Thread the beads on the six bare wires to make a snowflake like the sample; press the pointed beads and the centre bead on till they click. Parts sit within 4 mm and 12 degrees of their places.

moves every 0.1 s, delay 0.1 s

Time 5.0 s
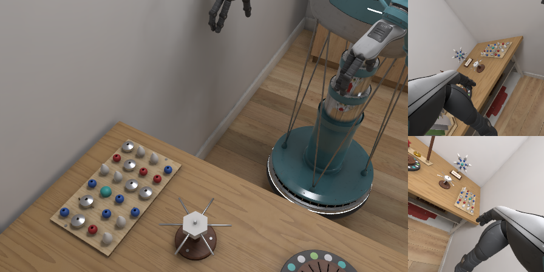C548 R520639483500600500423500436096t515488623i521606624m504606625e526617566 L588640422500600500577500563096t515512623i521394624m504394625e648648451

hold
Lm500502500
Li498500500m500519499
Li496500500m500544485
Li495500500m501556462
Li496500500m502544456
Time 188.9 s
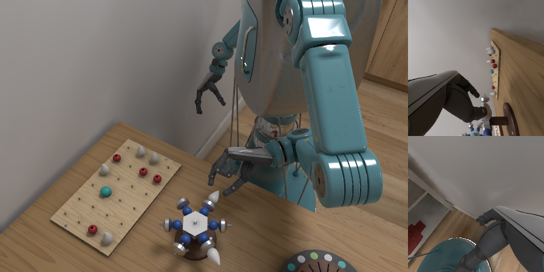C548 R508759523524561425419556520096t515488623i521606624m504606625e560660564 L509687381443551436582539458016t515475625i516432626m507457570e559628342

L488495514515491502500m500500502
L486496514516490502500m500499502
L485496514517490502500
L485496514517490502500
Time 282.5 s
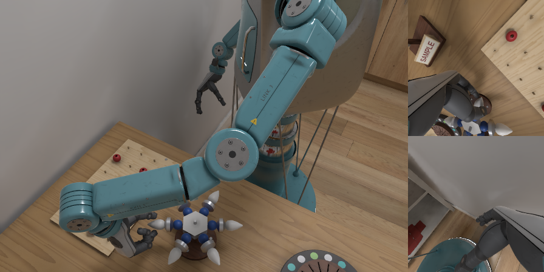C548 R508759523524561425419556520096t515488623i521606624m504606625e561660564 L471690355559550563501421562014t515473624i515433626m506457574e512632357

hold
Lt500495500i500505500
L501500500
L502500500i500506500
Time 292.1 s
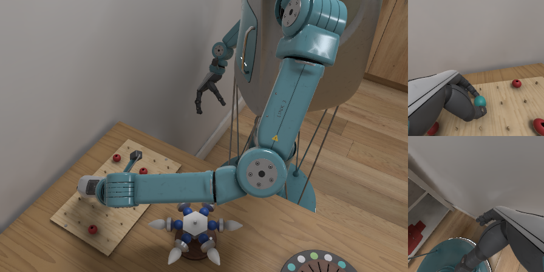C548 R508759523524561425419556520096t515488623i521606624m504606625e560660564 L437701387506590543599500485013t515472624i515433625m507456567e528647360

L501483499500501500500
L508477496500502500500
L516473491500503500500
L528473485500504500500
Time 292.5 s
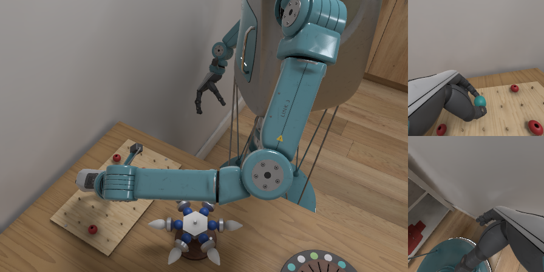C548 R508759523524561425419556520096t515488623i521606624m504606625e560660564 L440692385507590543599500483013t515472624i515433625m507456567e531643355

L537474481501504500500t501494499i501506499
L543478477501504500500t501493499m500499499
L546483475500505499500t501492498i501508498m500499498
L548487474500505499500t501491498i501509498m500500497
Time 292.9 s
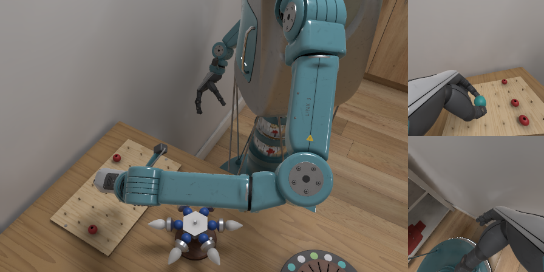C548 R508759523524561425419556520096t515488623i521606624m504606625e560660564 L458683375510590542597500477013t515472624i516433625m507456566e547633345

L548489474501505500500t501490497i501510497m500500497
L548491475501505500500m500499498e538478493
L548494475500505500500e538492502
L546498475500505499500i501509498
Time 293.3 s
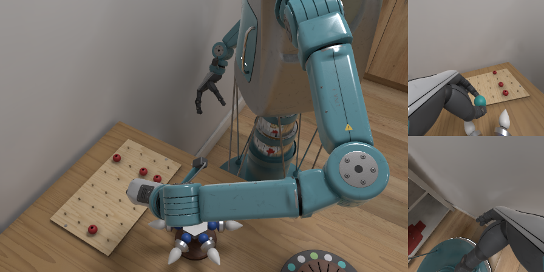C548 R508759523524561425419556520096t515488623i521606624m504606625e560660564 L475679365512590542596501471012t515472624i516434625m507455563e560623340

L543500476500504499500
L536504479500503499500
L528508484501503499500
L516507491
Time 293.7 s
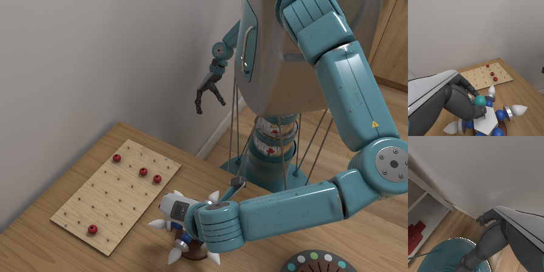C548 R508759523524561425419556520096t515488623i521606624m504606625e560660564 L493680355515590541594501465012t515471624i515434625m507455563e575625345

L506504497t501492498i501508498m500500499
Lt500495499i500505499
Lt500496499i500504499m500501501
Lm500501503
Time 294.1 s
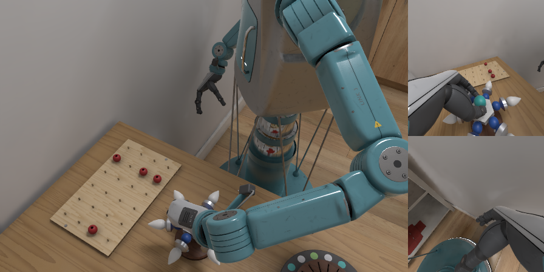C548 R508759523524561425419556520096t515488623i521606624m504606625e560660564 L495681355516590542594500465013t515472624i515433625m507455563e575626345

L500501499
L500504499499500498500m500500503
L499507499499500496500
L499506499
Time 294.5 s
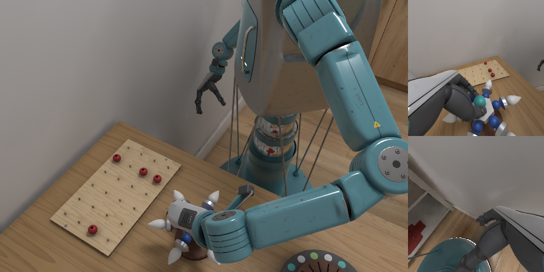C548 R508759523524561425419556520096t515488623i521606624m504606625e560660564 L495682354517590541594498465013t515472624i515433625m507456566e575625345

L500505499
L501504500
L500504500
L500504500
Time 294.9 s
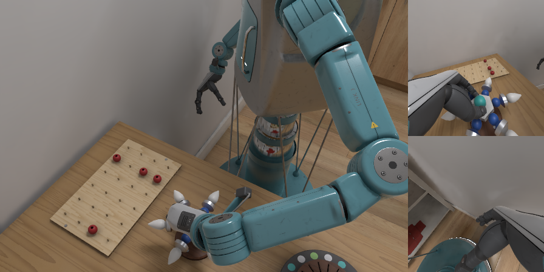C548 R508759523524561425419556520096t515488623i521606624m504606625e560660564 L495684354519589541594496465013t515472624i515433625m507456566e574625344

L500503500
hold
hold
hold
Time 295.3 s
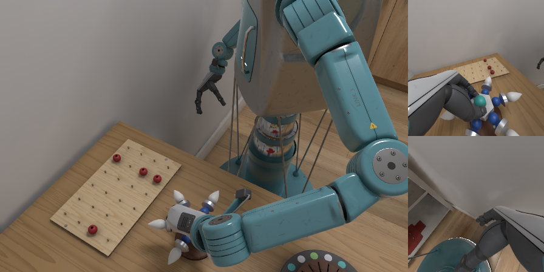C548 R508759523524561425419556520096t515488623i521606624m504606625e560660564 L495685354519589541594496465013t515472624i515433625m507456566e573626344

Lt500497500i500502500
L500499500t500499500i500501500
L500498500t500501500i500499500
Lt500502500i500499500
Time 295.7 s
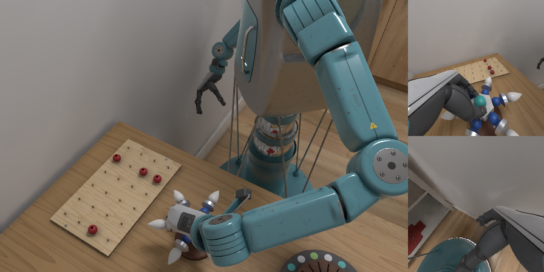C548 R508759523524561425419556520096t515488623i521606624m504606625e560660564 L495685354519589541594496465014t515472624i515433625m507456567e573626344

L500498500t500502500i500498500
L500497500t500502500i500498500
L499495500t500502500m500500501
L499492501t500502500m500500502
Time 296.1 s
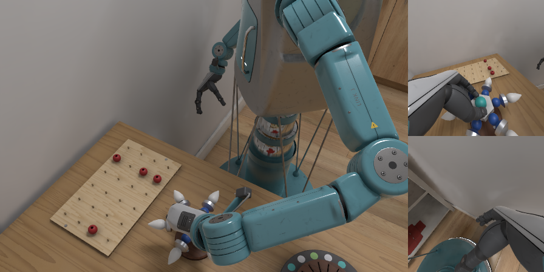C548 R508759523524561425419556520096t515488623i521606624m504606625e560660564 L495683354519589541594496465017t515475624i515430625m507456567e574625344

L499490501
L499490501m500500502
L499493500m499500502
hold
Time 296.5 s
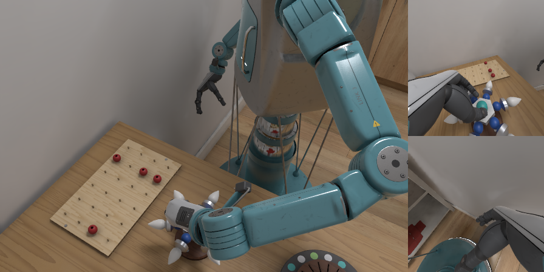C548 R508759523524561425419556520096t515488623i521606624m504606625e560660564 L494679354519589541594496465018t515476624i515430625m507456569e574624344

Lt500501500m500500502
Lm500500502
Lt500499500m500501504
Lt500495500i500505500
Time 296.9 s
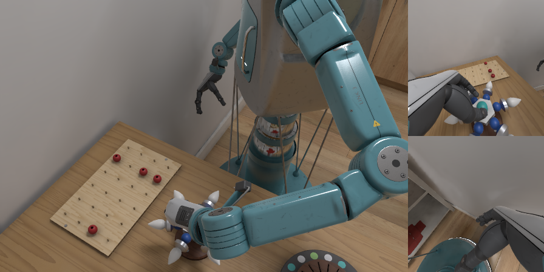C548 R508759523524561425419556520096t515488623i521606624m504606625e560660564 L494679354519589541594496465019t515477624i515430625m506456572e574624344

hold
Lt500495500i500505500
Lt500496500i500505500
Lt500496500i500505500
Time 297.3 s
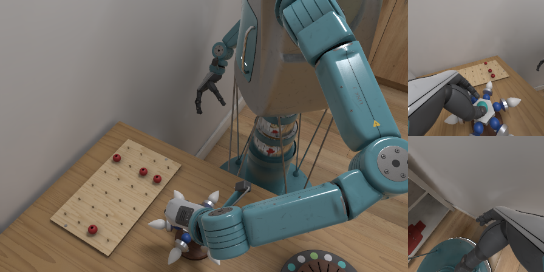C548 R508759523524561425419556520096t515488623i521606624m504606625e560660564 L494679354519589541594496465011t515471624i515434625m506457574e574624344

Lt500496500i500505500
Lt500496500i500505500
Lt500496500i501505500
Lt500496500i501506500
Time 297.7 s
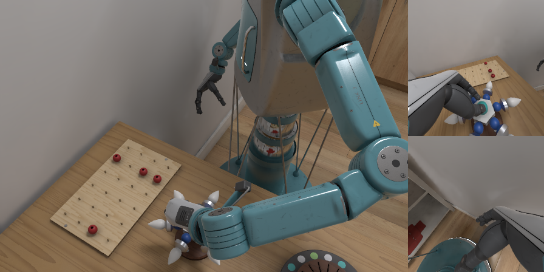C548 R508759523524561425419556520096t515488623i521606624m504606625e560660564 L494679354519589541594496465003t515466624i516441626m506457574e574624344

Lt500496500i501506500
Lt500495500i500506500
Lt500495500i500505500
Lt500495500
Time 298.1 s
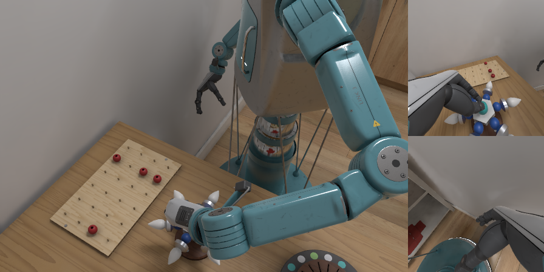C548 R508759523524561425419556520096t515488623i521606624m504606625e560660564 L494679354519589541594496465000t515462624i516446626m506457574e574624344

Lt500498500
L500501500t501491496i502511496m500500499
L500503500t501490496i502512496m500500497
L500506501t500496498i501505498e499498499
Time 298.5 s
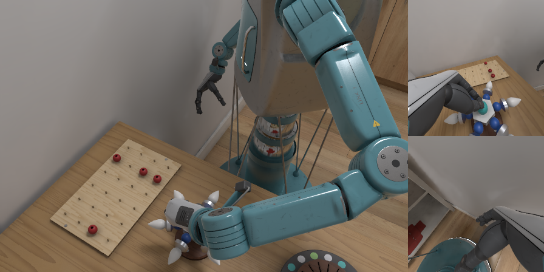C548 R508759523524561425419556520096t515488623i521606624m504606625e560660564 L494680354519589541594496465000t515459624i517449625m506457573e574624344

L500509501m500500497
L501512501t501491497i502510497m500500497
L502515502t501484494i503513494
L503516503t501475489i504521489m500500497
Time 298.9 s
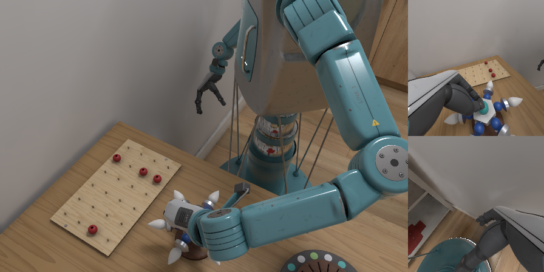C548 R508759523524561425419556520096t515488623i521606624m504606625e560660564 L494680354518590540594497465000t517461624i518451625m506457569e573624343

L503516503t502468484i504528483m500500497
L503511503t501469484i500525484m500500497
L502504502t501470484i504527484m500500497
L501497501
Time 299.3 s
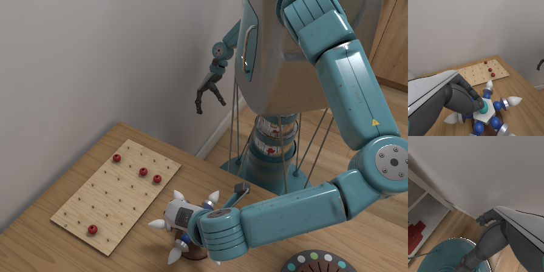C548 R508759523524561425419556520096t515488623i521606624m504606625e560660563 L494680354519590540593496465000t516460624i517451625m506457566e573623343

L501489500m500499498
L500487500t505471485
L500493501i506529484m500499498
Lm500499499
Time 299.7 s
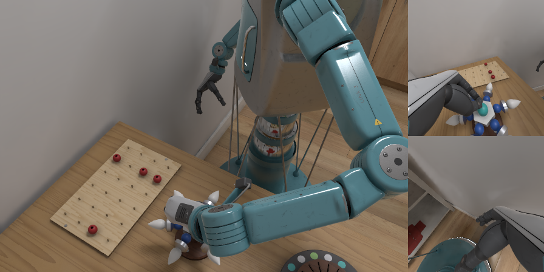C548 R508759523524561425419556520096t515488623i521606624m504606625e560660564 L494677355519589541594496465000t512457622i517451625m506456564e574623343

Lt507471486i506529483
Li506529483
Li506530483
Lt507476489i505523487m500499498
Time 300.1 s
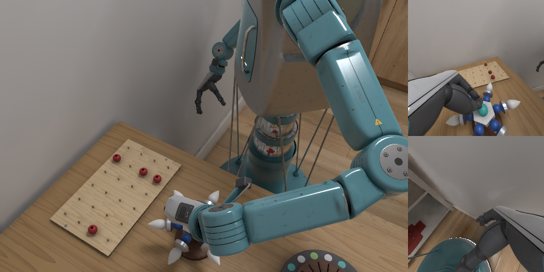C548 R508759523524561425419556520096t515488623i521606624m504606625e560660564 L494677355519589541594496465000t511457623i517452625m506455563e574623343

Lt506484493i504516492m500499497
Lt504492497i502508497
Lt503500499i502500500m500499498
Lt502500499m500501502
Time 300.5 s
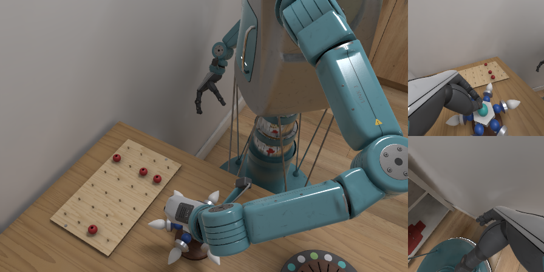C548 R508759523524561425419556520096t515488623i521606624m504606625e560660564 L494677355519589541594496465000t513458623i518449625m506454560e574623343

Lm500502505
Lm500502506
Lm500501505
hold
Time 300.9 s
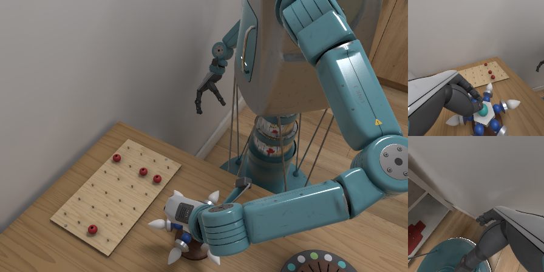C548 R508759523524561425419556520096t515488623i521606624m504606625e560660564 L494677355519589541594496465000t513460623i519449625m506456566e574623343

Lm500500502
hold
Lm500500501
hold
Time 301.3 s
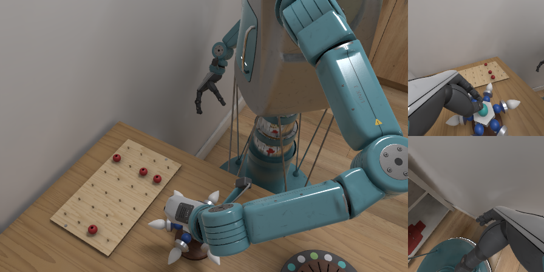C548 R508759523524561425419556520096t515488623i521606624m504606625e560660564 L494677355519589541594496465000t513460623i519449625m506456567e574623343

hold
hold
hold
L499489499
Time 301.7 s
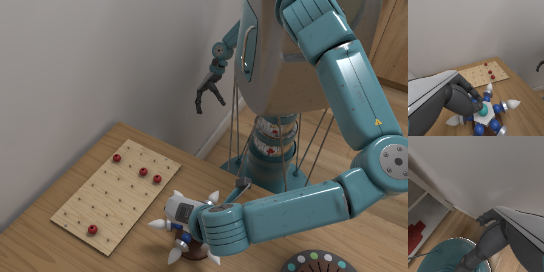C548 R508759523524561425419556520096t515488623i521606624m504606625e560660564 L494677355519589541594496465000t513460623i519449625m506456568e574623343

L498477498t501503501i500497501m500500502
L495467495t501513501i499486502m500501504
L490462491t501521501i498477501m500500506
L482462485t500519500i497479499m500500505e481479487
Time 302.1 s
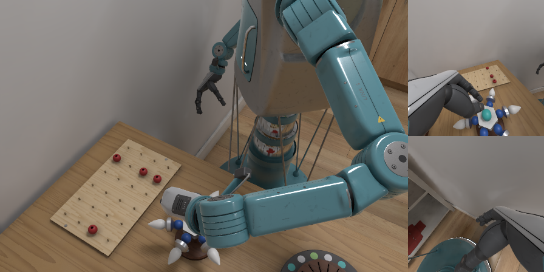C548 R508759523524561425419556520096t515488623i521606624m504606625e560660564 L492664352519589541594497465008t514470624i518438627m506457571e573620342

L476468481t500512500
L477484482
L482499485t501501500
L490504491
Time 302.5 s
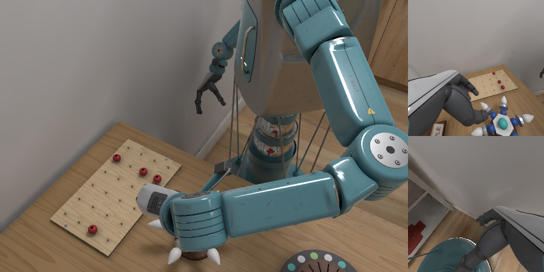C548 R508759523524561425419556520096t515488623i521606624m504606625e560660564 L483656345519589541593496465026t514482624i516425625m506456574e563610337

L496502496i500501500
Lt500499501i499501500
Lt500499501
hold
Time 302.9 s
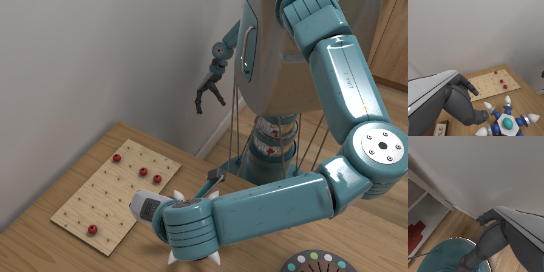C548 R508759523524561425419556520096t515488623i521606624m504606625e560660564 L482657344519589541594496465025t515481624i515425625m506456574e561609336

hold
hold
hold
hold
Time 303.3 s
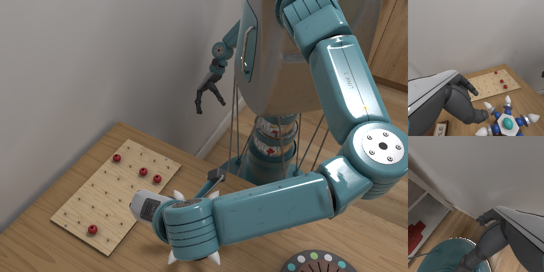C548 R508759523524561425419556520096t515488623i521606624m504606625e560660564 L482657344519589541594496465025t515480625i515425625m506456574e561609336

hold
hold
hold
hold
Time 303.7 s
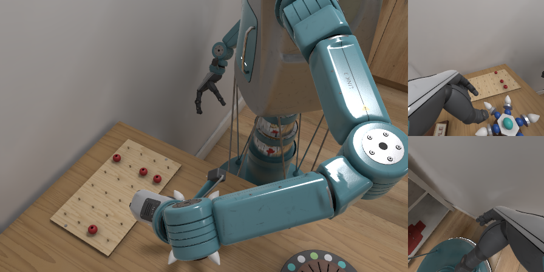C548 R508759523524561425419556520096t515488623i521606624m504606625e560660564 L482657344519589541594496465025t515480625i515425625m506456574e561609336

hold
hold
hold
hold
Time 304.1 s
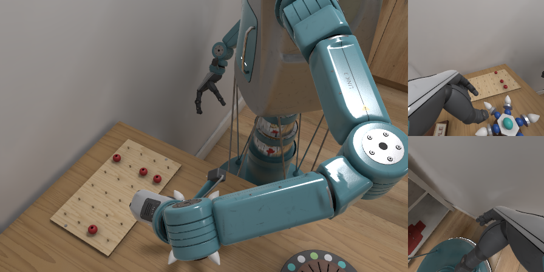C548 R508759523524561425419556520096t515488623i521606624m504606625e560660564 L482657344519589541594496465025t515480625i515425625m506456574e561609336

done
